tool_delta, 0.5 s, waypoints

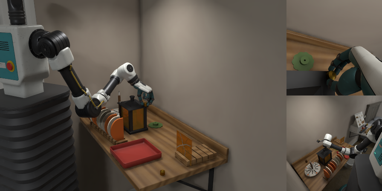R 6 496 1427, -1 100 1, 100 1 2, 15, tips 14 32 124, 24 62 125, 6 61 125, -10 41 57, -22 42 51. Base. Camera 666, 0 30 95, 100 1 0

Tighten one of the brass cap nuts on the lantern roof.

R501501499499500587486t503509498i499495499m500497499r500501499l501499501 B500500500
